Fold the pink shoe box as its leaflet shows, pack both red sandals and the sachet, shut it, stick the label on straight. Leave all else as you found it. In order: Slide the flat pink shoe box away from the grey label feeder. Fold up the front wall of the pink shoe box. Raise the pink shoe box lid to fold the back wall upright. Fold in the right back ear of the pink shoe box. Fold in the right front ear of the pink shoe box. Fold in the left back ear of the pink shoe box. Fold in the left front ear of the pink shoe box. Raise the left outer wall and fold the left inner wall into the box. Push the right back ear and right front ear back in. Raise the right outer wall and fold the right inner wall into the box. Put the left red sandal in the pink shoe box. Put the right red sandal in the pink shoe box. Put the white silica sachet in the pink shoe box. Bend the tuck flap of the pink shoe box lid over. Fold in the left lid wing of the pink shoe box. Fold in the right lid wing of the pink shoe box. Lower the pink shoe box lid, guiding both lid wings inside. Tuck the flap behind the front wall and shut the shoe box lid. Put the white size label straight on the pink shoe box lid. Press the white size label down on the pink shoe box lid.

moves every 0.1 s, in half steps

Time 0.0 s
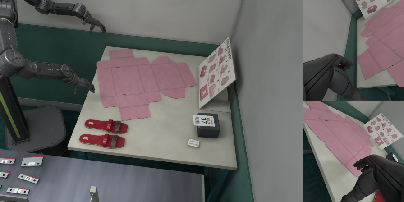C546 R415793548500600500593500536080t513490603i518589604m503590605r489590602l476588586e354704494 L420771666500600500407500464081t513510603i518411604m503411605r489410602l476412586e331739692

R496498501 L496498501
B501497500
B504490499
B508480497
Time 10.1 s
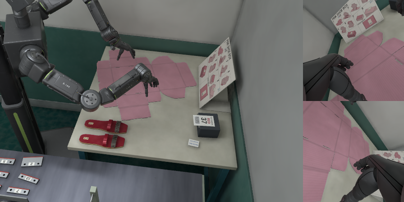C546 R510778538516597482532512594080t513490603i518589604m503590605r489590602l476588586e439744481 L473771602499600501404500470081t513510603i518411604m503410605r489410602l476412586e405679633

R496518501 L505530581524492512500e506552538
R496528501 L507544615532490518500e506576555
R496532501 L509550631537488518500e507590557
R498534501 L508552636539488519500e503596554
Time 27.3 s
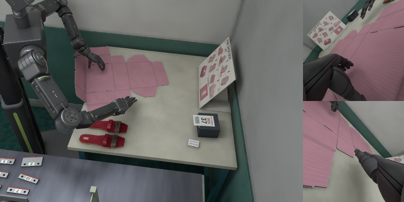C546 R479813533508598518527481594022t546587562i523620581m504624592r485622582l466603571e417751455 L421810620510599497404510527081t513511603i517412605m503410605r489410602l476412586e359727680

R542482514
hold
hold
R498498501502500499500
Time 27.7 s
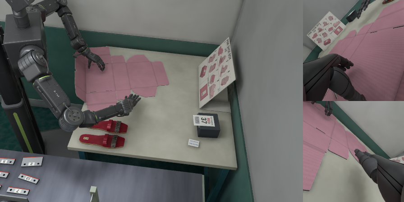C546 R482811534506597523525476594023t546587562i523620581m504626589r485622582l466603571e420753459 L421810620510599497405510528081t513511603i517412605m503410605r489410602l476412586e358727680

hold
L500500500
Rm500499500
Rm500503496 L497502499
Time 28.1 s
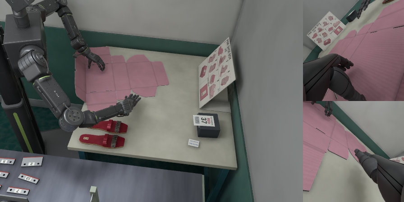C546 R482811534506597524525476594022t546587562i523620581m504625591r485622582l466603571e420753459 L421810621510599497404510528081t513511603i517412605m503410605r489410602l476412586e358727680

R503502501500498500500 L492512497500498500500
R506508504500494500500 L489522493499494498500
R507514506 L489522493500494494500
R507518506 L490518495499496485500
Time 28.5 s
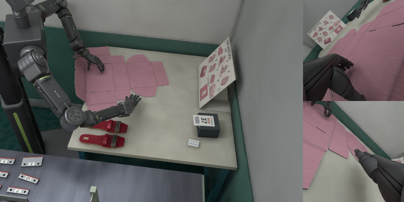C546 R483813535505597524523476594023t546587562i523620581m504626589r485622582l466603571e421754461 L420813620511599497404512525081t512511603i517412605m503410605r489410602l476412586e358729679

R502520506m500499500 L491510499499498481500
R502520506 L489506500498500477500
R500520506m500503496 L492506501497500475500t501499500
R500520506 L492506501495500476500
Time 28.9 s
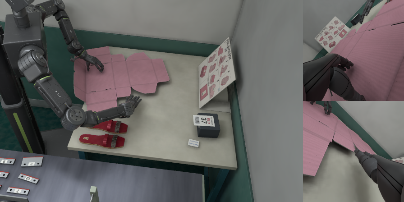C546 R484816536505597524523476594022t546587562i523620581m504625591r485622582l466603571e421756463 L419814620523597496406523525081t512511603i517412605m503410605r489410602l476412586e354733679

R500514504 L494504500497500482500
hold
R498502501
Lt502499501
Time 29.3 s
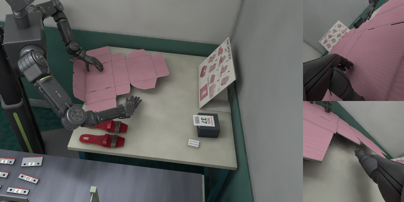C546 R484818536505597524523476594023t546587562i523620581m504626589r485622582l466603571e421757464 L419814620528596495407529525081t512511603i517412605m503410605r489410602l476412586e351735679

hold
Rm500499500
Rm500503496 Lt503499500
hold
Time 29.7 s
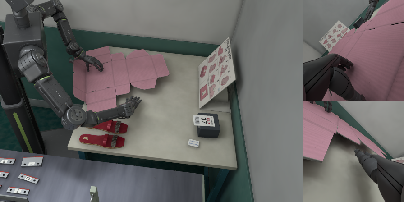C546 R484818536505597524523476594023t546587562i523620581m504625590r485622582l466603571e421757464 L419814620528596495407529525081t512510603i517412605m503410605r489410602l476412586e351735679

Lt503500500
R502498499
hold
Rm500499500 Lt503499500
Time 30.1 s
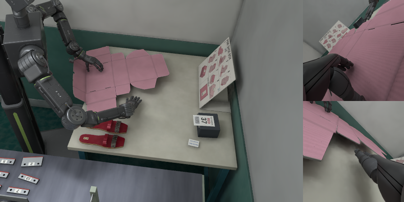C546 R484818536505597524523476594023t546587562i523620581m504626589r485622582l466603571e421757464 L419814620528596495407529525081t512511603i517412605m503410605r489410602l476412586e351735679

hold
Rm500503496
R497500499 Lt504498500
Lt504497500
Lt504497501
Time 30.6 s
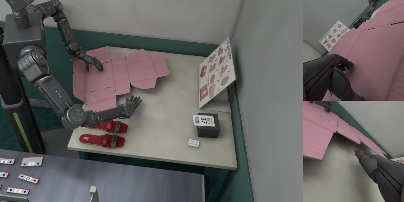C546 R484818536505597524523476594023t546587562i523620581m504626589r485622582l466603571e421757464 L419814620528596495407529525081t513510603i517412605m503410605r489410602l476412586e351735679

Lt504496501
hold
Lt503496501
Rm500499500 Lt502497501
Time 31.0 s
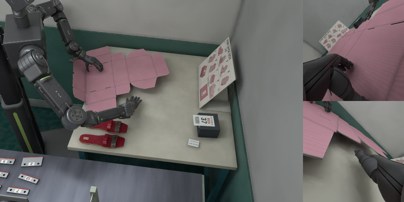C546 R484818536505597524523476594023t546587562i523620581m504626589r485622582l466603571e421757464 L419814620528596495407529525081t514509603i517412605m503410605r489410602l476412586e351735679

Rm500503496 Lt501497501
hold
hold
Lt501497501
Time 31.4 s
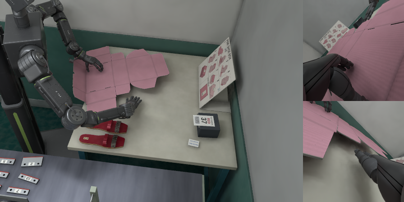C546 R484818536505597524523476594023t546587562i523620581m504626589r485622582l466603571e421757464 L419814620528596495407529525081t514509603i517412605m503410605r489410602l476412586e351735679

Lt500497501
Rm500499500
Lt500497500
Rm500503496
Lt500497500
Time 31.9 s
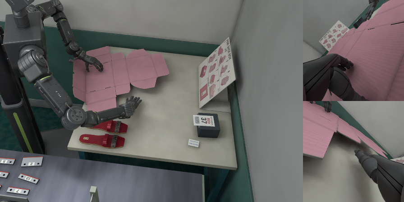C546 R484818536505597524523476594022t546587562i523620581m504625591r485622582l466603571e421757464 L419814620528596495407529525081t514508603i517412605m503410605r489410602l476412586e351735679

hold
hold
Lt499498501
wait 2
Rm500499500 Lt499497500
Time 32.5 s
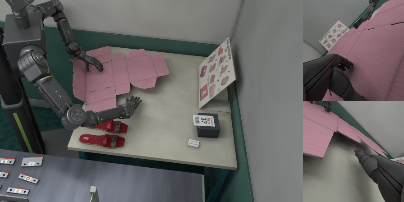C546 R484818536505597524523476594023t546587562i523620581m504626589r485622582l466603571e421757464 L419814619528596495407529525081t514508603i517412605m503410605r489410602l476412586e351735679

Rm500503496
hold
hold
hold
hold
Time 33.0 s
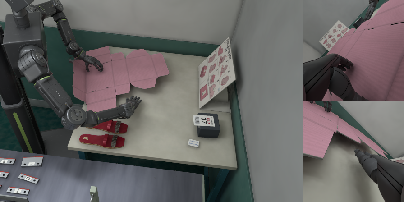C546 R484818536505597524523476594023t546587562i523620581m504626589r485622582l466603571e421757464 L419814619528596495407529525081t513508603i517412605m503410605r489410602l476412586e351735679

R504506528m500499500
R510516556
R515520584m500503496 Lt499498501
R514520599e533518577
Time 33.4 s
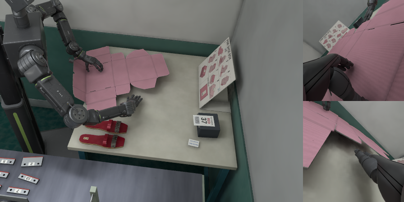C546 R486820543505597524523476594022t546587562i522620581m504624591r485622582l466603571e423759470 L419814619528596495407529525081t513508603i517412605m503410605r489410602l476412586e351735679

R515516608e536514585
R513512615
R512508617
R512504617 Lt498497500
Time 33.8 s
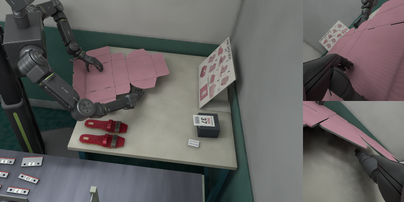C546 R488822560505597524523476594023t546587562i522620581m504626589r485622582l466603571e429761483 L419814619528596495407529525081t513508603i517412605m503410605r489410602l476412586e351735679

R509502610 L501502502500500500500
R508502595501498497500m500499500 L503502501501500504500
R506504573503496497500m500503496 L504502500502500512500
R505506547507494497500 L506502500504500522500
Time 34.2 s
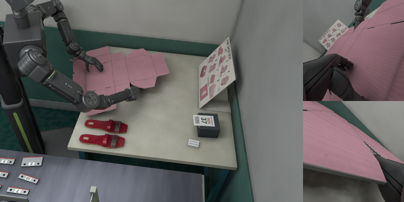C546 R490823576505597524522475594022t546587562i522620581m504625591r485622582l466603571e431762498 L419814620526596496407526525081t513507603i517412605m503410605r489410602l476412586e352735679

R505508530509494496500 L506500498505500530500
R503508520512492498500 L506502498506500532500e554470497
R504506518512492498500 L506502498506500534500t499500501
R502498516514490497500m500499500 L504504499506500534500t501503501m501501501
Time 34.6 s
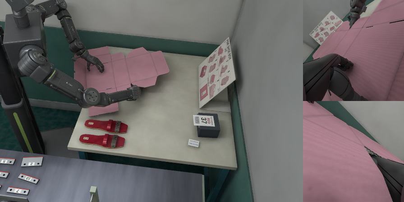C546 R491825580505595530518470594023t546587562i522620581m504626589r485622582l466603571e431763505 L420814620511599498404512525081t512506603i517412605m502410604r489410602l476412586e358731679

R499476513518488496500 L502506499504500528500t501504500m502501501e542482493
R495450508522484496500m500503496 L499508498
R489420500518478497500 Lt500502500m502502502
R485398493512472498500
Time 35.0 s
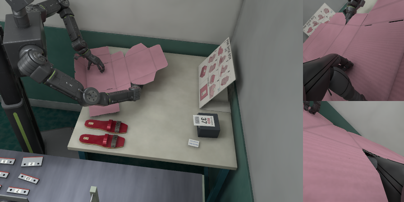C546 R490819583504592540510460591023t546587562i522620581m504625590r485622582l466603571e431764505 L420813620502600500403502525081t512510603i517412605m502409603r489410602l476412586e362728678

R474386486504468499500e524466440
R463384482496468500500 Lm503503503
R447388479487470500500
R433392476481474501500t500501499 Lm503503503
